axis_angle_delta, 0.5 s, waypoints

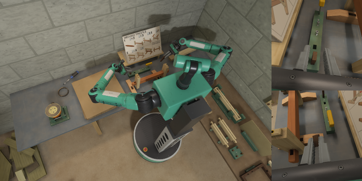R 544 -245 225, 0 77 -64, 100 0 0, 9. L 599 111 119, 0 -82 -57, -100 0 0, 28. Base. Camera -292 532 1527, 41 -24 -88, -42 -91 5

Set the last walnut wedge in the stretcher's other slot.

right position: 0.0 0.0 0.0; gripper: 0.0
left position: 0.0 0.0 -0.9; rotation: 0.42 -0.74 0.52 0.2
base: 0.0 0.0 0.0
